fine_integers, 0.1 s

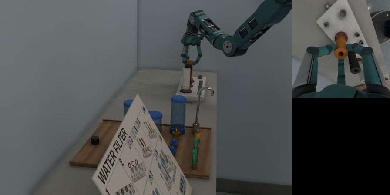R 540 -313 132, 1 0 -100, -63 78 -1, 29, tips 0 -24 152, 19 11 152, -20 11 152. Base. Camera -17 1489 554, 38 -87 -31, -91 -41 1
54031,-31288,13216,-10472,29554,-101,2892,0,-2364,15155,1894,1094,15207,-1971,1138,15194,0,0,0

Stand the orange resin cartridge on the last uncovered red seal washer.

54037,-31293,13248,-10467,29548,-106,1393,0,-1564,14855,894,494,14807,-971,538,14794,-5,0,3
